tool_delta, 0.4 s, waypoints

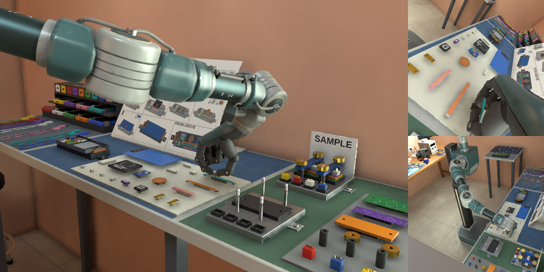R 29 306 836, 0 100 0, -82 1 58, 3, tips 18 34 106, 18 59 108, 6 45 64, -10 42 57, -21 41 52. Base. Camera 332, 0 25 97, 100 -1 0

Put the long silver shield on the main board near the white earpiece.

R505635473498497502497t500504498i501496498m500500500r500500500l500499501
